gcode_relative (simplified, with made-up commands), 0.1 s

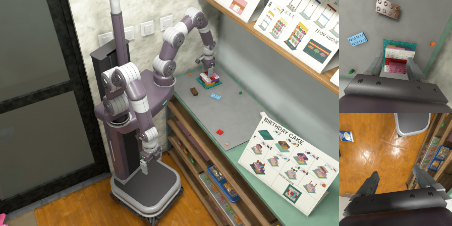R 326 -253 966, 0 0 -100, 0 100 0, 94. L 121 557 926, 0 1 -100, -89 45 1, 63. Base. Camera 977 -924 2231, -44 56 -70, 79 61 -2

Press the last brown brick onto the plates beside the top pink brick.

T2 G91 G1 X-2.5 Y-23.7 Z-6.8 A0.1 B-0.3 C-1.8 S62.5
